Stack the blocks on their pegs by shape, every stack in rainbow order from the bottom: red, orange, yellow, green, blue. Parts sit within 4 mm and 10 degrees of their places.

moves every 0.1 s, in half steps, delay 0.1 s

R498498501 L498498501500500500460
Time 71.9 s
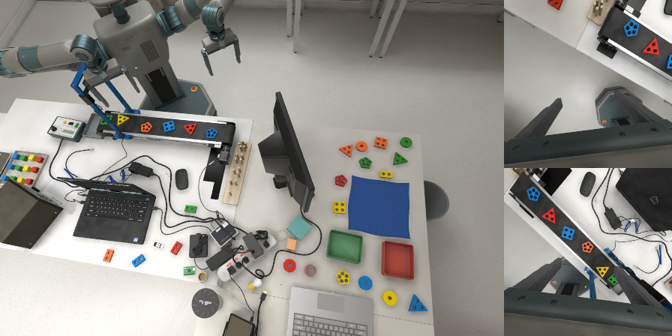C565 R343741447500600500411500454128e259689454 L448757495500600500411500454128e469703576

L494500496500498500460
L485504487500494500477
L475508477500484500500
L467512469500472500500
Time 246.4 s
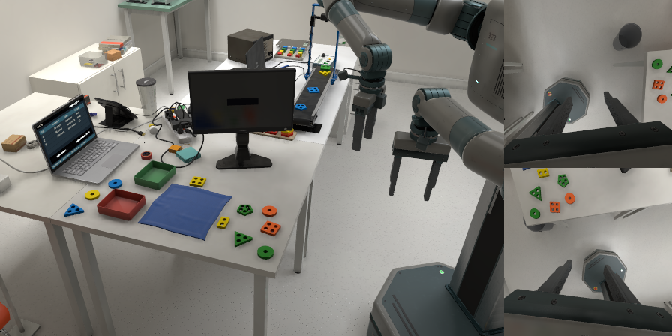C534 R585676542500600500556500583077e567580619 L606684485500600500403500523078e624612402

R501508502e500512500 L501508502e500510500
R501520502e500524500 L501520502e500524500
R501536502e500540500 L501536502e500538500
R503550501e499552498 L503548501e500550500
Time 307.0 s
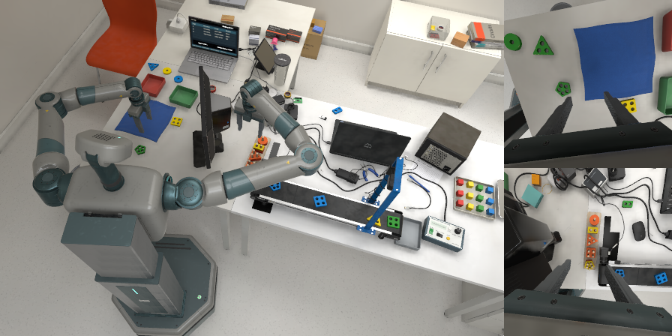C560 R504833495500600502591501459083e555783428 L378882540499600499530502595078e301808505

R424392462497516499500 L604502584504496499500
R424392462497516502500 L602508581504496499500
R428396464497514502500 L592526573504496499500
R432402466498512501500e469434533 L577546562503496501500
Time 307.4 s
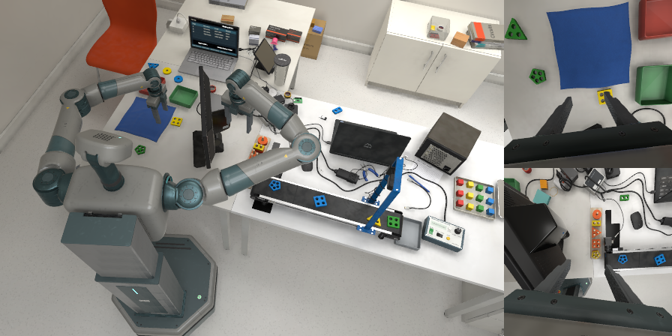C560 R492815488501600501587500451083e551773433 L397882555500600499527501596078e325808510

R440416471 L551562543
R449432474498504501500 L528562527504498499500
R462452479 L509552513
R474468486 L501536504
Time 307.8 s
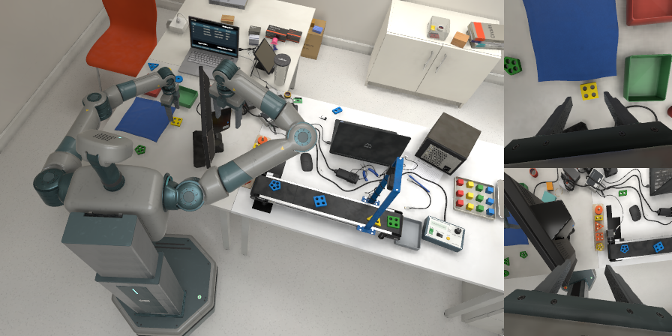C560 R482800483501600501584500446083e546762438 L408892563499600499525502597078e344813509

R486482493 L498518501
hold
R496496498
hold
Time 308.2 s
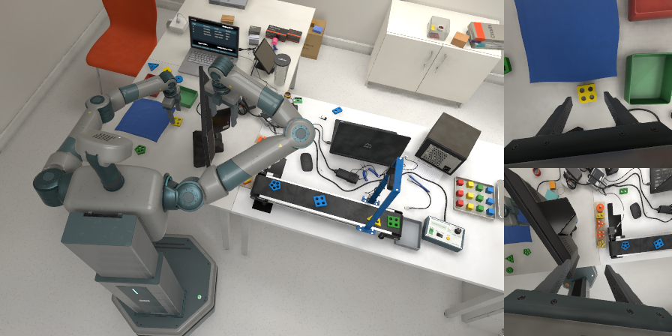C560 R479796482500600500584500446083e545760439 L408896564500600500525500597078e345816508

hold
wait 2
R496498498 L493498497
hold
hold
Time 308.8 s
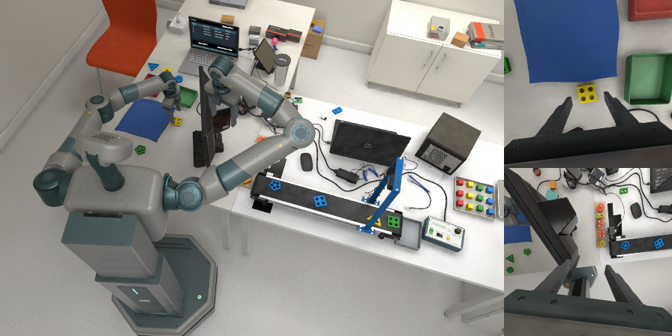C560 R479796482500600500584500446083e545760439 L408897564500600500525500597078e344816508

R496498498
hold
hold
L497514495500498500500
L498530494500496500500
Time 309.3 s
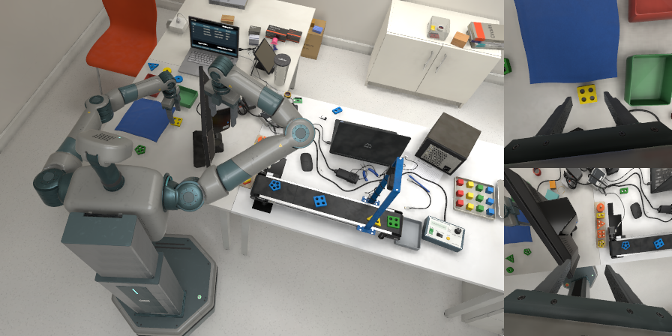C560 R478796482500600500584500446083e545760440 L408897564500600500525500597078e344816508

L498546494
L499550496
L498544497
L498530497
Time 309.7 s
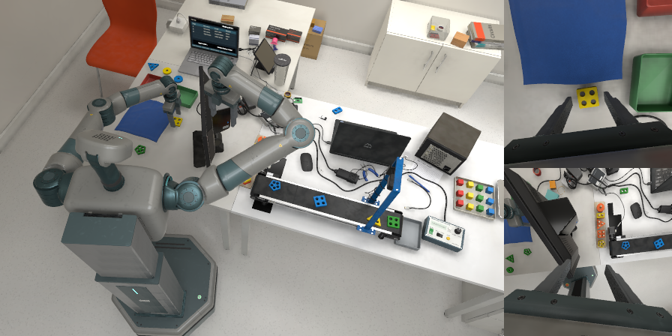C560 R478796482500600500584500446083e545760440 L408905563500600500523500597078e345820507

L496514498
L498504497
hold
L499498498500498500460
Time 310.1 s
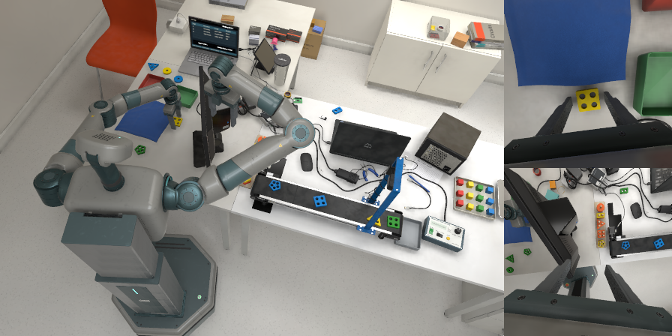C560 R478796482500600500584500446083e545759440 L408908563500600500523500597078e346822507

L499498498500498500460
L498498497499500498460
L498498497499500498490
L496498498500500500490
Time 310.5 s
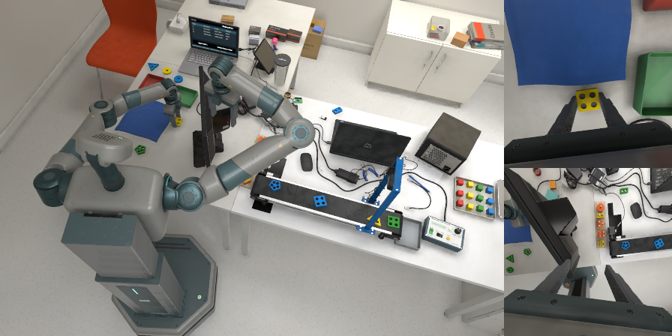C560 R478796482500600500584500446083e545760440 L408908563500600500523500597052e347822506

L498498497500500500490
hold
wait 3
L499480498
L496456498
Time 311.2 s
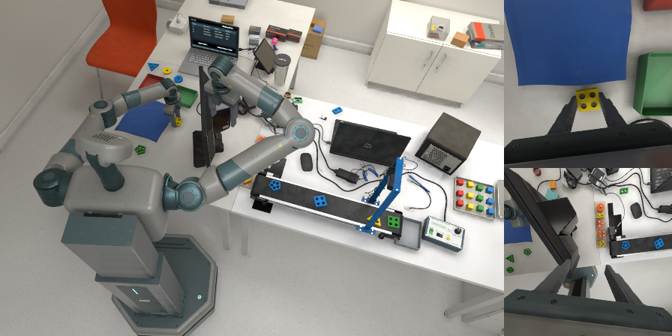C560 R478796482500600500584500446083e545760440 L408908563500600500523500597052e346822506

L494422494
L488398486500498500500
L474388469
L457392450
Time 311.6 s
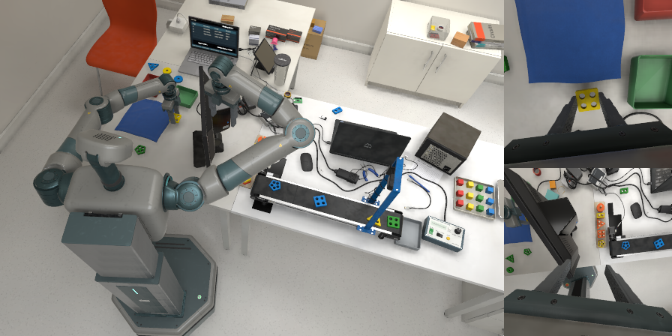C560 R478796482500600500584500446083e545760440 L407897563500600500523500597052e342816508

L437420427499498498500
L421452411
L413480399497496499500
L410492394
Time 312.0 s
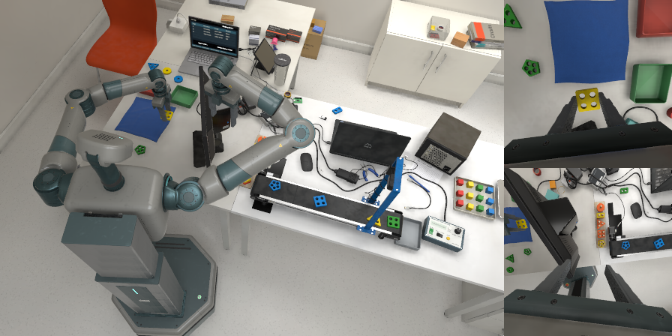C560 R478796482500600500584500446083e545760440 L398882552501600502522498598052e323808509

L408498391496496501500
L406498392
L406500392497496499500
L407498394e392498461
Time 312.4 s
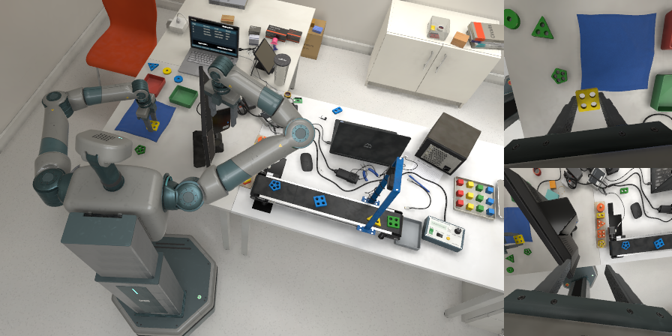C560 R478796482500600500584500446083e545760439 L383881534501600501519499598052e302809505

L409500392497498499500e400496458
L410498394496498501500
L409498392496496501500
L410498394
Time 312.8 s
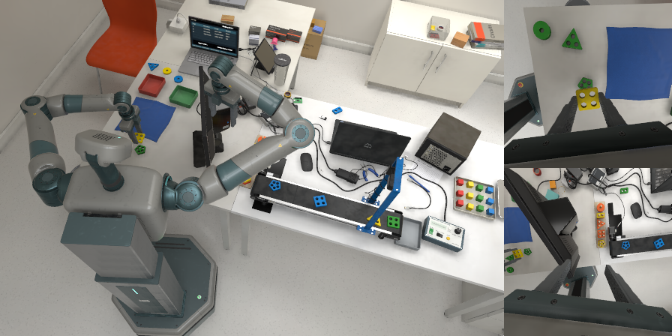C560 R478796482500600500584500446083e545760439 L367881516501600501518499598052e283808498

L412500397
L416500402497498499500
L427500416
L441498429
